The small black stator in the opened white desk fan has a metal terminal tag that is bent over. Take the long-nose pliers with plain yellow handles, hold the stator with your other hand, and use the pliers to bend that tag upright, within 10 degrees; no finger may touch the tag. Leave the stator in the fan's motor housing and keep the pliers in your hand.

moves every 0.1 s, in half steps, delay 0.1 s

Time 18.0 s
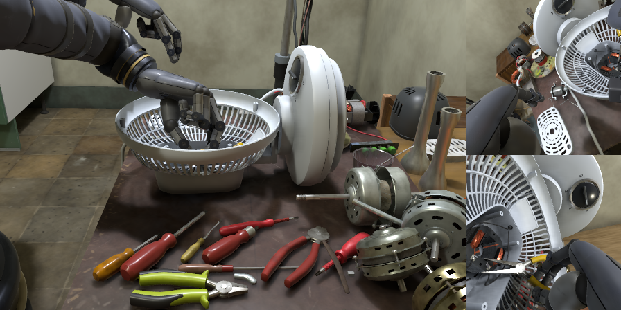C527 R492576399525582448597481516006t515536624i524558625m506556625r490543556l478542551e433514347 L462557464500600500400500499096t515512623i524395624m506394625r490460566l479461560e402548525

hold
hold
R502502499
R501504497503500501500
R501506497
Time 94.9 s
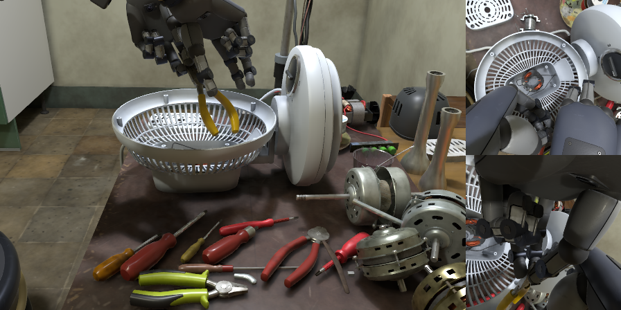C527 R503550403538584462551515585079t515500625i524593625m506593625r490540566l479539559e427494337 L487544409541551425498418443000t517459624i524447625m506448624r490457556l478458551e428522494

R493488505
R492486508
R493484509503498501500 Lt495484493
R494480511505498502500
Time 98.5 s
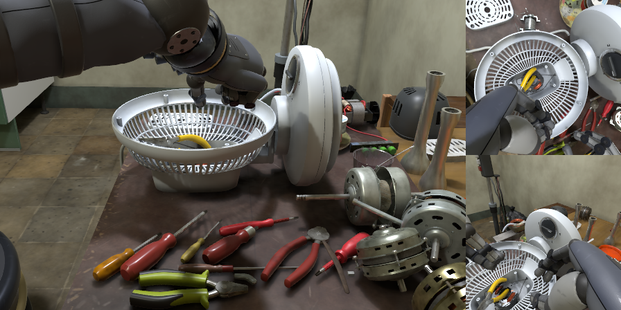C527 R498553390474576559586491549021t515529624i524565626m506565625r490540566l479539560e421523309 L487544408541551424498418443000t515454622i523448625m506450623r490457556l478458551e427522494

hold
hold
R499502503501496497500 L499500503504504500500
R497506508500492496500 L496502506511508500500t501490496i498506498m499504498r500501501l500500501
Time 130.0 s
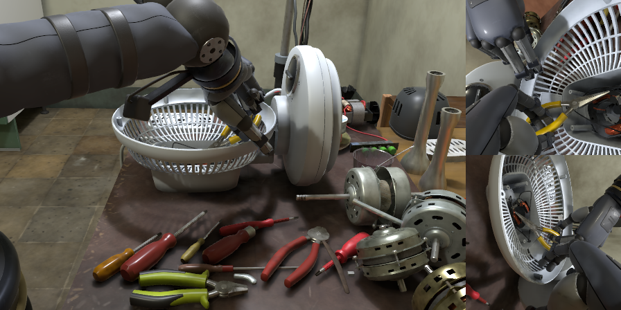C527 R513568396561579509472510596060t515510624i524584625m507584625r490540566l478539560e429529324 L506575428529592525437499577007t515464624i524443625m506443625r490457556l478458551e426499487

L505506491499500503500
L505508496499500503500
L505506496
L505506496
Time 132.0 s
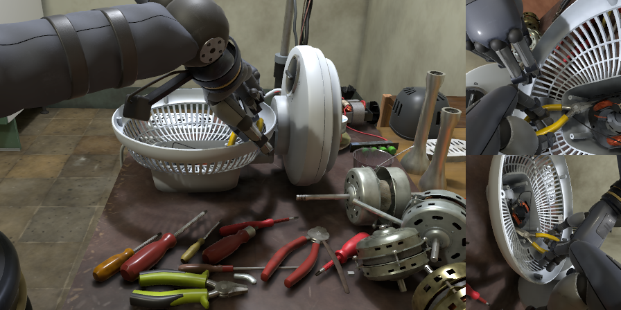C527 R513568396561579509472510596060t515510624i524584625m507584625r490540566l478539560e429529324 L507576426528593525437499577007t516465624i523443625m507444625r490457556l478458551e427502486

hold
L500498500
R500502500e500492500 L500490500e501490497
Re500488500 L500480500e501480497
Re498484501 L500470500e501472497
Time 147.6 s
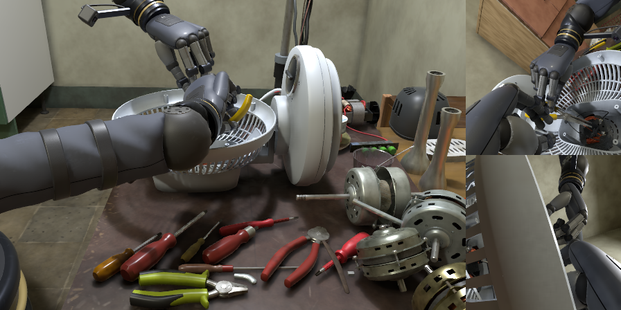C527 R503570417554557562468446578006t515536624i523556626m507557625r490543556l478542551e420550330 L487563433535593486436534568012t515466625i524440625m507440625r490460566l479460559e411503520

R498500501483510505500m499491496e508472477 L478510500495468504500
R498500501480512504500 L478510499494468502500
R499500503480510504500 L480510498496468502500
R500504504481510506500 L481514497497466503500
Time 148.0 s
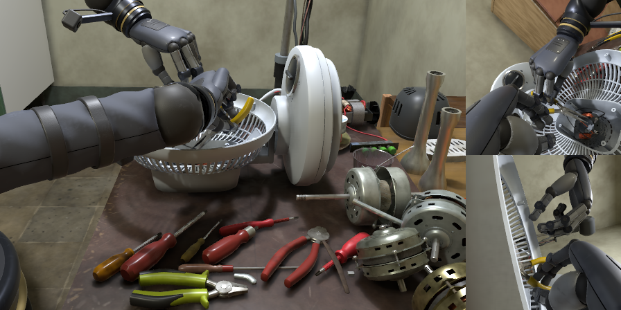C527 R503571417556567549476456587006t515536624i523556626m507557625r490543556l478542551e422544326 L482565434535593491421535550012t515466625i524440625m507440625r490460566l479460559e410512521

R502504504481510506500 L485516491495466504500
R501504502481510506500 L489520485495466504500
R501506502481512506500e520444496 L493522483496466502500
R499508503480510504500 L496522480496468502500
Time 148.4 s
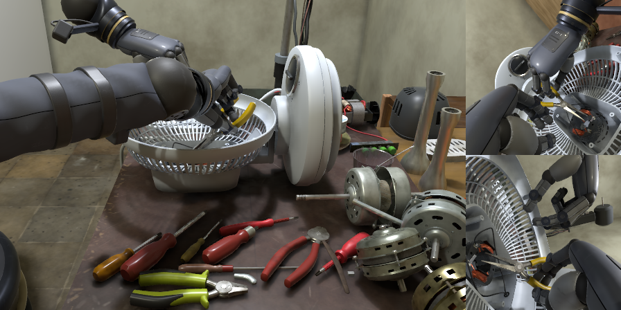C527 R504573417556575535485468594006t515536624i523556626m507557625r490543556l478542551e425534325 L480569431534594497410534527012t515466625i524440625m507440625r490460566l479460559e415519516

R499506503480510504500 L497524477495468504500
R499504503484508504500 L498524479495468504500
R501502502489506505500 L497526482497470503500
R500502500493504503500 L497526484497472503500
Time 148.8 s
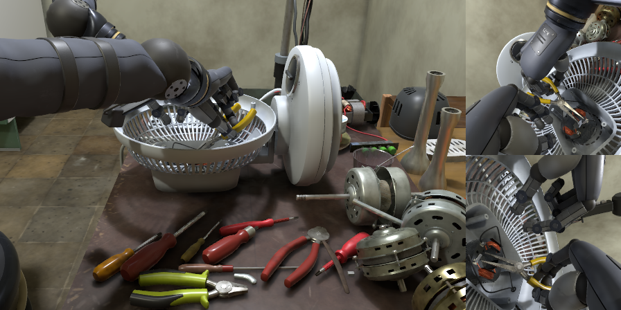C527 R504574417555580522491479597006t515536624i523556626m507557625r490543556l478542551e428525327 L479575427532595501405532504012t515466625i524440625m507440625r490460566l479460559e420524506

R500500500 L499520487498478501500
L499514494498486501500
L501506497
L499502498500498500500
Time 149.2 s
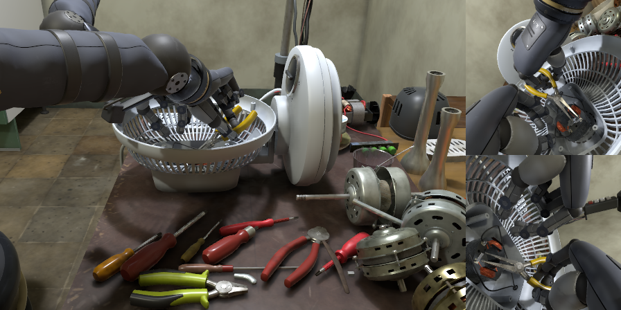C527 R504574417555581520492480598006t515536624i523556626m507557625r490543556l478542551e429524327 L479578426531595503405531493012t515466625i524440625m507440625r490460566l479460559e422528501

hold
hold
R499500503491506499500
R496500506483514501500
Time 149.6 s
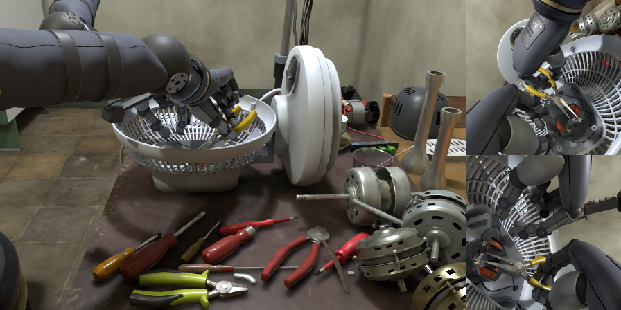C527 R504575417555582518494483598006t515536624i523556626m507557625r490543556l478542551e429522328 L479578425531595504405531493012t515466625i524440625m507440625r490460566l479460559e422528501

R494498507479518502500
R495500504477520503500e514404548
R499502503477520503500
R501502502477518503500e505458543
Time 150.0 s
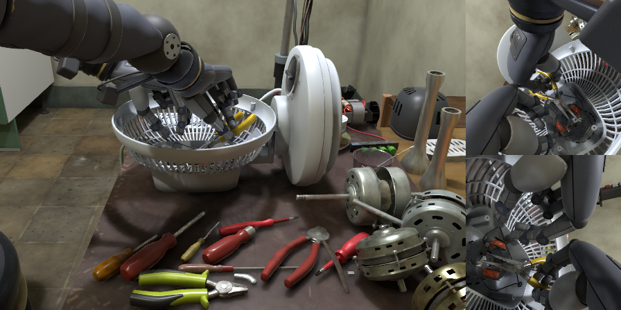C527 R503575418555583497507499600006t515536624i523556626m507557625r490543556l478542551e432504337 L479578425531595503405531493012t515466625i524440625m507440625r490460566l479460559e422528501

R501506502483516505500
R503504501487512505500
R501500502492506501500e502498514
L500498500
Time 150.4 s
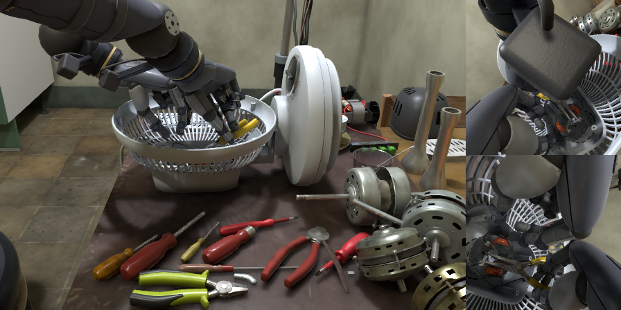C527 R503576417552584483516510598006t515536624i523556626m507557625r490543556l478542551e433502342 L479578425531595503405531493012t515466625i524440625m507440625r490460566l479460559e422528501

hold
hold
R500502500499500503500
R501502497499502503500
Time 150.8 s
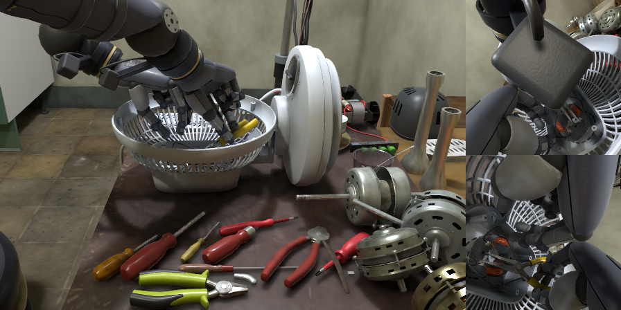C527 R503576417551584483516510598006t515536624i523556626m507557625r490543556l478542551e433502342 L479578425531595503405531493012t515466625i524440625m507440625r490460566l479460559e422528501

R503502497498502501500
R503502497496500502500
R502502499497500503500
R501502497497502503500
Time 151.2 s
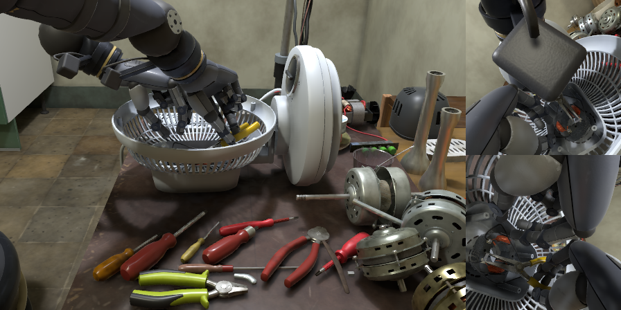C527 R504577417550584481517513598006t515536624i523556626m507557625r490543556l478542551e433503343 L479578425531595503405531493012t515466625i524440625m507440625r490460566l479460559e422528501

R503502497
R503502497499502503500
R501500497499500503500
hold
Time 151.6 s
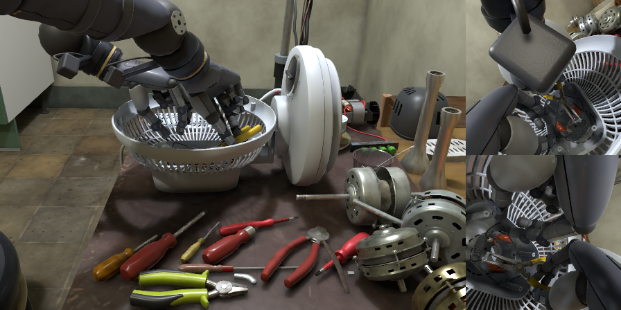C527 R504578416548585479517514597006t515536624i523557626m507557625r490543556l478542551e433504344 L479578425531595503405531493012t515466625i524440625m507440625r490460566l479460559e422528501

hold
hold
R502500499498502501500t502518494i499489496m499490495
R503502501494502502500
R503502501495502504500
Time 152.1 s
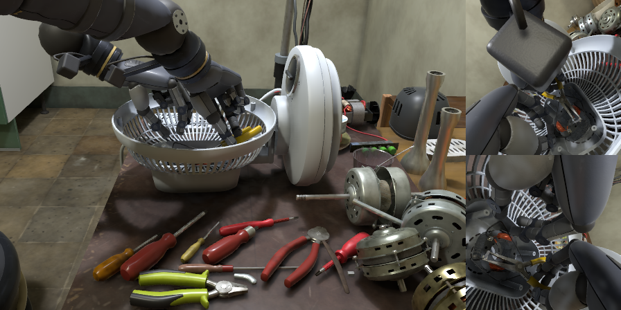C527 R505578416547585477518516597006t515536624i524557626m507557625r490543556l478542551e433504345 L479578425531595503405531493012t515466625i524440625m507440625r490460566l479460559e422528501

R501502502495502504500
R502500499494502502500
hold
R502500499498500501500
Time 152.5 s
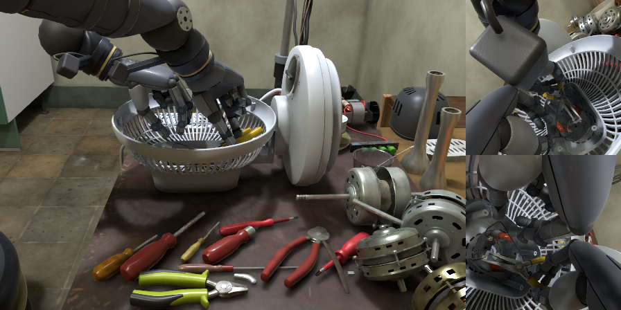C527 R505578416545585474519520596006t515536625i525556626m507557625r490543556l478542551e434504347 L479578425531595503405531493012t515466625i524440625m507440625r490460566l479460559e422528501

L500500500
hold
hold
Rt501510497i498495498m499495498
R501502497t500501500i500499500m500499500
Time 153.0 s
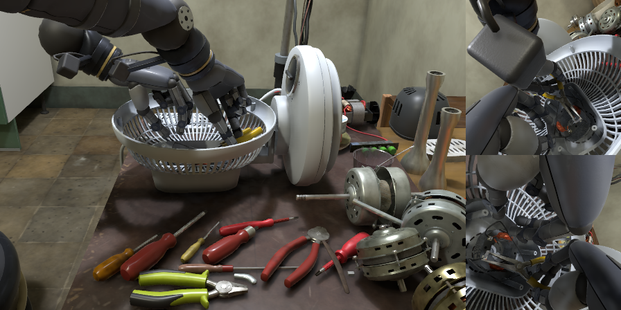C527 R505578416545586474519520596006t515535625i525556626m507557625r490543556l478542551e434504348 L479578425531595503405531493012t515466625i524440625m507440625r490460566l479460559e422528501

Rt500498500i500502500m500502500
Rt500497500i500503500m500503500
Rt500497500i500504500m500504500
R500500500t500496500i500506500m500505500r500499502l500499501
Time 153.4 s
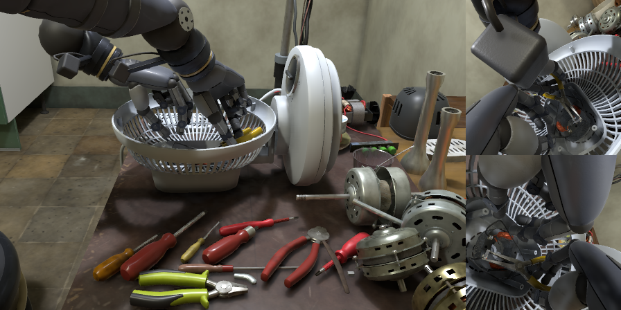C527 R505578415545585474519520596013t515532625i525560626m507560625r490543556l478542551e434505347 L479578425531595503405531493012t515466625i524440625m507440625r490460566l479460559e422528501

Ri500504500r500499504l501498505
Rt500499500i499502500m499502500l500499503
Rr500499507l501498505
Rr500499505l500500503
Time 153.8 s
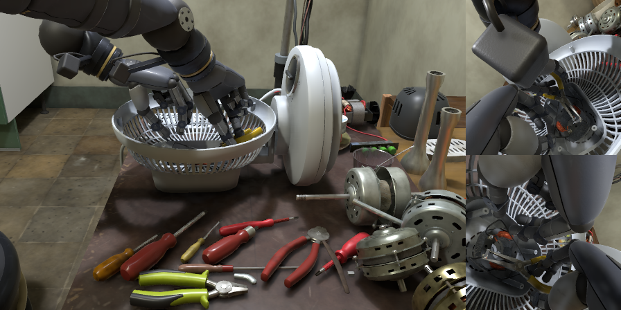C527 R505578416545585474519520596019t515530625i524564626m507563625r490541561l478540555e434505347 L479578425531595503405531493012t515466625i524440625m507440625r490460566l479460559e422528501

Rr500499505
Rr500500502l501500502
Rl501500501
Rr500500501
Rl500500501
R498496501
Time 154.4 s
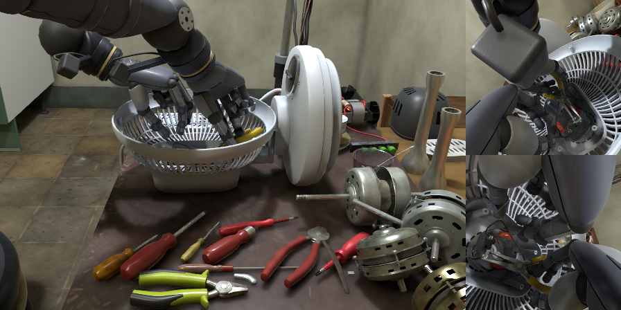C527 R505578416545585474519520596018t515530625i524563626m506563625r490540566l479540558e434505347 L479578425531595503405531493012t515466625i524440625m507440625r490460566l479460559e422528501

R494490502
R491484504l500499501
R490482507
R492482506498498501500t500493500i500507500m500507500
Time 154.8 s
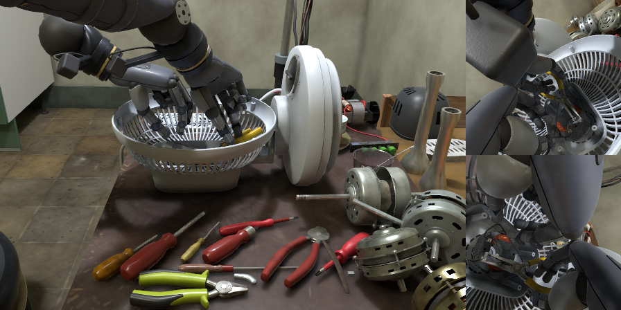C527 R503576417545585474519520596018t515530625i524563626m506563625r490540566l478539560e433502347 L479578425531595503405531493012t515466625i524440625m507440625r490460566l479460559e422528501

R494486507499492503500t500485500i500515500m500516500l501500500
R497492508497488503500t500477499i500521499m500521500
R500498504497486503500t500479499i500520499m500520500
R502498506496486502500
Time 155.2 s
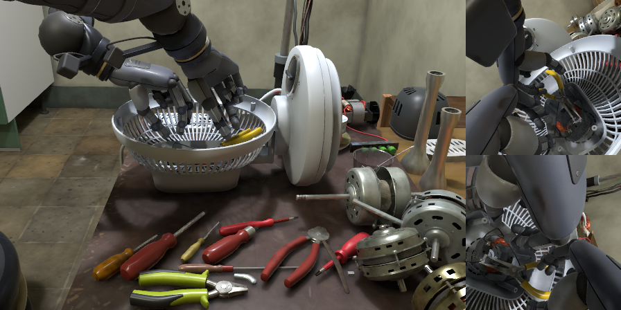C527 R503574418545586476511522597059t515510625i524583625m506584626r490540566l479539560e433503347 L479578425531595503405531493012t515466625i524440625m507440625r490460566l479460559e422528501

R502500504494486502500
R501500506495484504500t500498500i500502500
R502500506497484503500
R502500504497486503500
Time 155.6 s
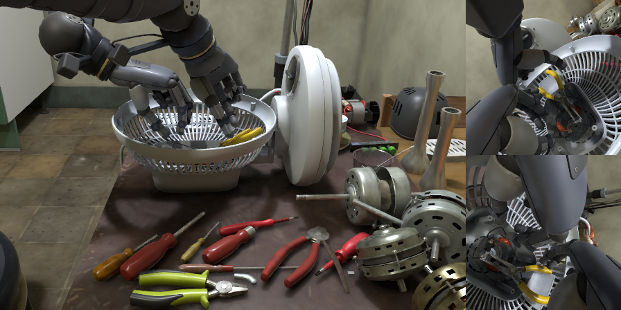C527 R503574419546586478499525597071t515503624i524590625m506590625r490540566l479539560e434506349 L479578425531595503405531493012t515466625i524440625m507440625r490460566l479460559e422528501

R502500504494486502500
R502500506494486502500
R502498506494486502500
R502500504495486504500
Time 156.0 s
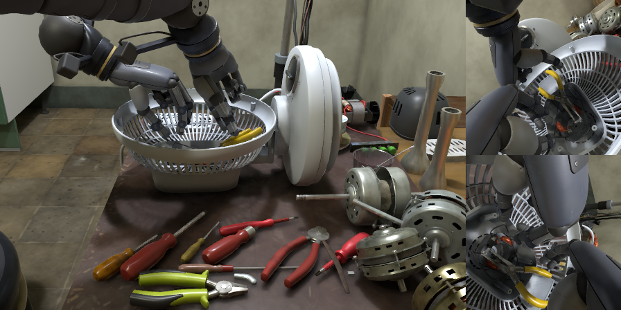C527 R504574420546586480489529595071t515503624i524590625m506590625r490540566l479539560e434508352 L479578425531595503405531493012t515466625i524440625m507440625r490460566l479460559e422528501

R502500504497486503500
R502500506497486503500
R502498506496486502500
R502500506494486502500
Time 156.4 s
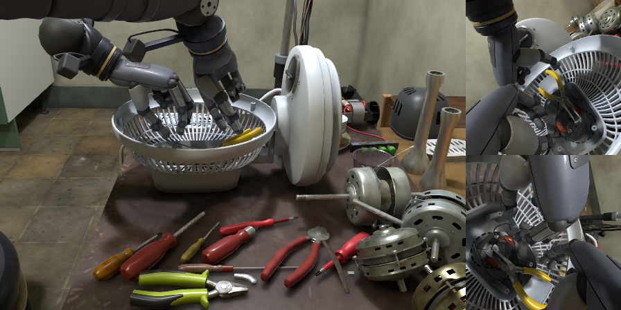C527 R504574421546587482478531593071t515503624i524590625m506590625r490540566l479539560e434510355 L479578425531595503405531493012t515466625i524440625m507440625r490460566l479460559e422528501

R502500504494486502500
R502502504496488502500
R503504501
R504506500
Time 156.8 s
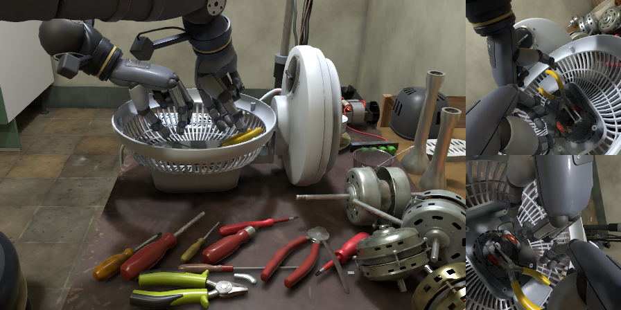C527 R505574422547587484470533590071t515503624i524590625m506590625r490540566l479539560e434512359 L479578425531595503405531493012t515466625i524440625m507440625r490460566l479460559e422528501

R504508498
R504506498
hold
R500500500
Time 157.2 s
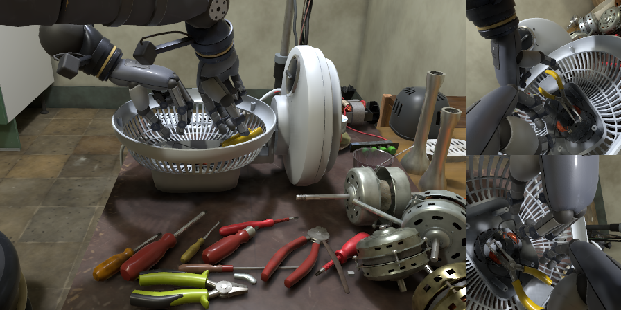C527 R505575422547587484470533590071t515503624i524590625m506590625r490540566l479539560e434513360 L479578425531595503405531493012t515466625i524440625m507440625r490460566l479460559e422528501

hold
hold
R504506498499502503500
R506512499
R507514501
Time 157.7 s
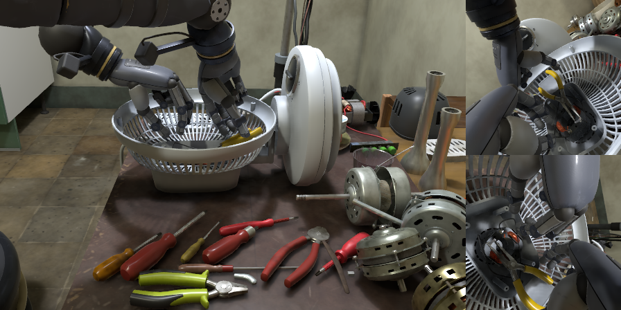C527 R506577422545587483471533590071t515503624i524590625m506590625r490540566l479539560e433514362 L479578425531595503405531493012t515466625i524440625m507440625r490460566l479460559e422528501

R506512499t500502500i500498500
R505508496m500499500
R504506498i500499500e497512503
R504506498e497514503
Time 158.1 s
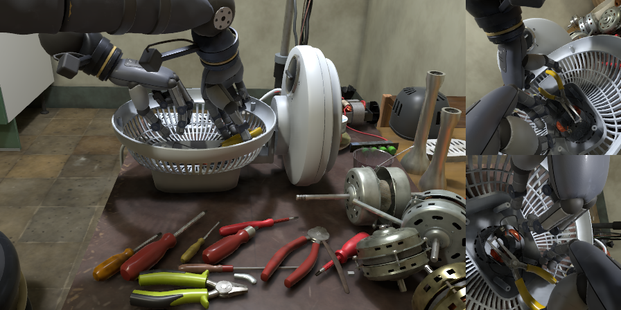C527 R507578421545587483471533590068t515505624i524588625m506588625r490540566l479539560e433516363 L479578425531595503405531493012t515466625i524440625m507440625r490460566l479460559e422528501

Re500510504
R502504499498502501500
hold
hold
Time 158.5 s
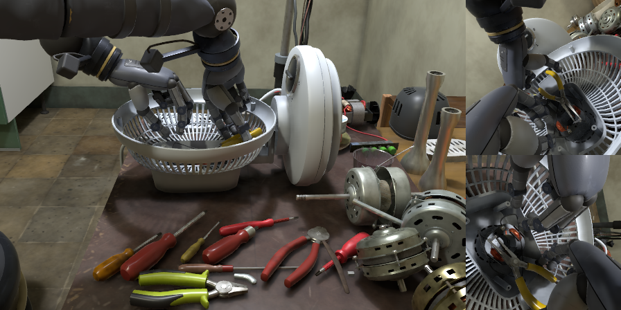C527 R507578421545588483471533590067t515505624i524588625m506587625r490540566l479539560e433517364 L479578425531595503405531493012t515466625i524440625m507440625r490460566l479460559e422528501

hold
Rt500506500i500494500m500495500
hold
Rm500495500
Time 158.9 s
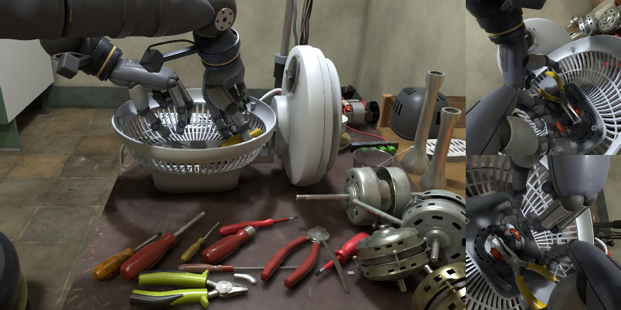C527 R507579421545588483471533590060t515509624i524584625m506584625r490540566l479539560e433517364 L479578425531595503405531493012t515466625i524440625m507440625r490460566l479460559e422528501

Rt500501500i500495500m500502500
Rt500499500i500495500
Ri500495500
Rt500503500i500499500m500498500
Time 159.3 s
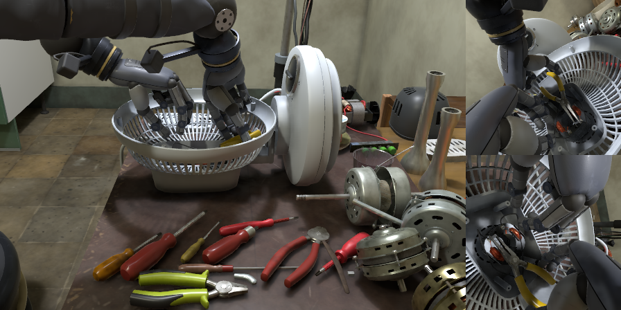C527 R507579421545588482471533590058t515509624i524580625m506585625r490540566l479539560e433517364 L479578425531595503405531493012t515466625i524440625m507440625r490460566l479460559e422528501

Rt500507500i500499500m500496500r500500497l500500498
hold
Rt500506500i500497500m500497500r500500497l501500497
Ri499496500m500498500r500500497
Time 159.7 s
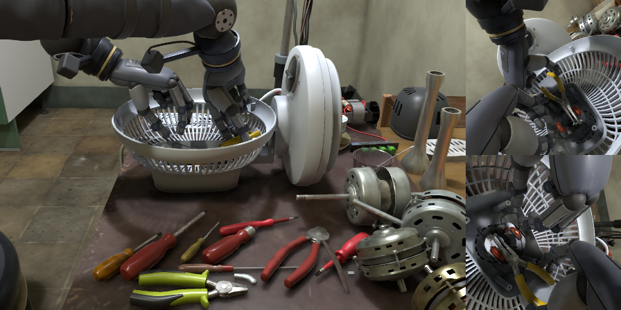C527 R507579421545588482471533590054t515512624i524581625m506581625r490540563l479539557e433517364 L479578425531595503405531493012t515466625i524440625m507440625r490460566l479460559e422528501

Rt500505500i499495500m500497500r500500497l501500498
Rr500500497l500500498
Rt500506500r500501498
hold
Rm500499500r500501499l500501499 L506504499
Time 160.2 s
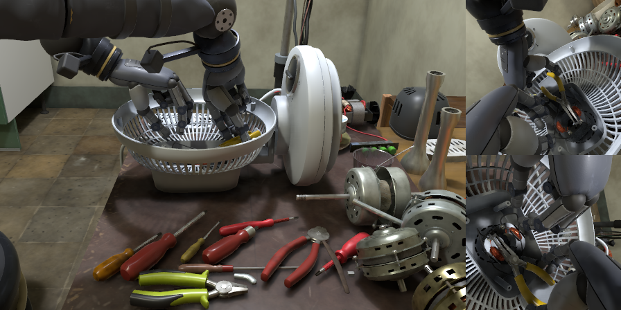C527 R507579421545588482471533590053t515512625i524580626m506580625r490541560l479539555e433517364 L479578425531595503405531493012t515466625i524440625m507440625r490460566l479460559e422528501

L516512497
L523522497
L524526496
L523526497
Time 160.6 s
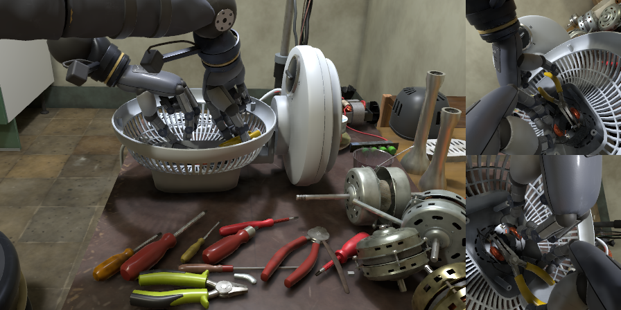C527 R507579421545588482471533590053t515512625i524580626m506580625r490541560l479540554e433517364 L483582425531595504405531493012t515466625i524440625m507440625r490460566l479460559e423529499

L514524498
L508520499
L504514500
L503508501
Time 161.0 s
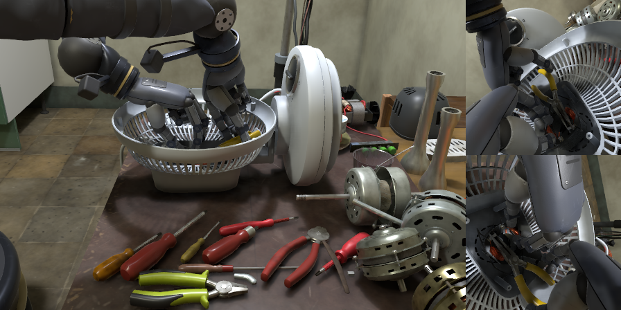C527 R507579421545588482471533590053t515512625i524580626m506580625r490541560l479540554e433517364 L486586425531595503405531493012t515466625i524440625m507440625r490460566l479460559e423531497

L500504500
hold
Lt499501499
hold
L501504502
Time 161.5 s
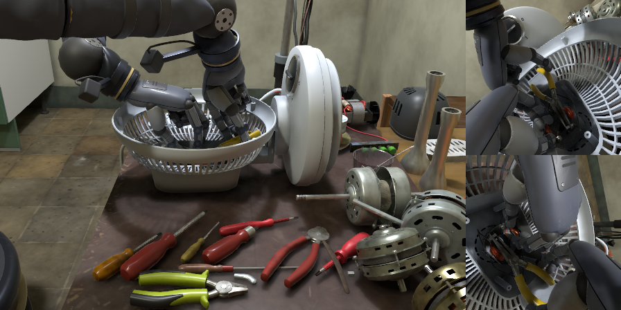C527 R507579421545588482471533590053t515513625i523580626m506580625r490541560l479540554e433517364 L485586425531595503405531493012t515467624i524440625m507440625r490460566l479460559e423531497

L501508502
L500512500
L500516500
L503516501t500502501
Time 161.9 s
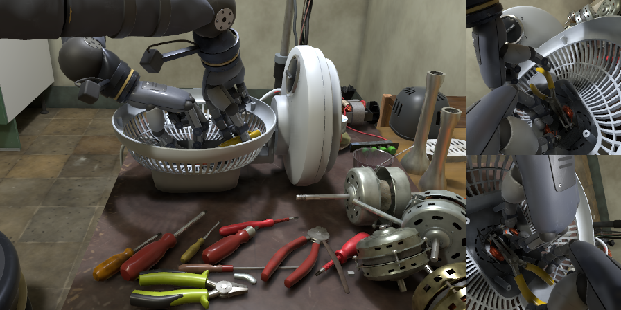C527 R507579421545587482472533590052t515513625i523580626m506580625r490541560l479540554e433517364 L485587424531595503405531493011t514465623i524440625m507440625r490460566l479460559e423532497

L503516503t501498500i500502499m500503499r500500499
Rt501506499i500495499m500498499r500501499 Lt501497500i500503499r500500497l500500498
hold
L503516503r500500497l500500497
Lr500500497
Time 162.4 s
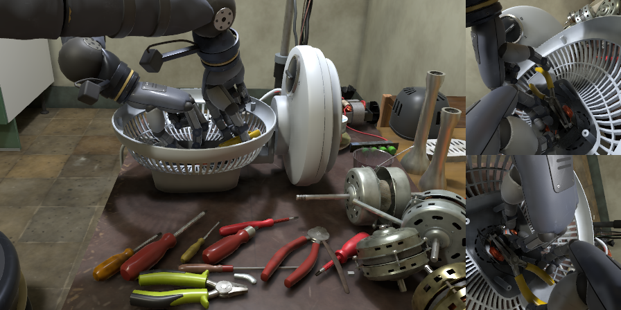C527 R507579421545587482472533590051t515513624i523579625m506579624r490542559l479540554e433517364 L485587424531595503405531493007t514463623i524443624m507441625r490460564l478460557e423532497

L503518503t501498499m499503499r500499498l501499498
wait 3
L502516504
hold
hold
Rt501510499i500494499m500498500l500501499 Le505490496
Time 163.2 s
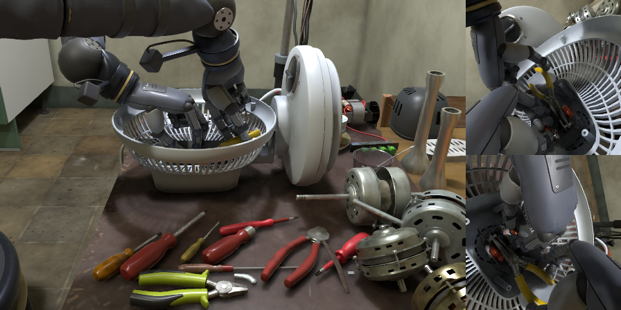C527 R507579421545587482472533590050t515513624i524579625m506579624r490542559l479540554e433517364 L485587424532595503405532493006t514463622i524443624m506441624r490459561l479459555e423532497

R502504499500498500500t501512499i500493500m500497500r499500498l500501498
R502504499503496501500m500496500r499501498
R503504497506496504500t501512499i500492500l500501498
R503506497509498505500r500501498
